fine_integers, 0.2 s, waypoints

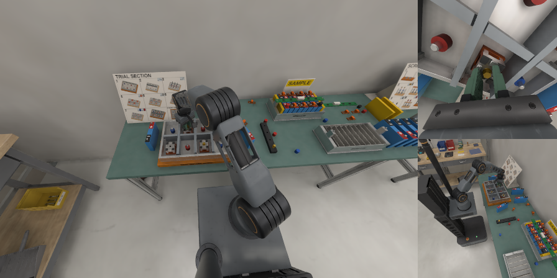R 546 242 92, -1 -1 -100, -64 77 0, 22. Base. Head -5 56. Camera 11 160 718, 56 -5 -83, -9 -100 0
54627,24199,9182,10692,-29383,29,2183,0,0,0,-877,9719

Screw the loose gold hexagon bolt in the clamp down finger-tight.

54609,24000,9182,13071,-28406,50,2183,29,-1,11,-890,9702
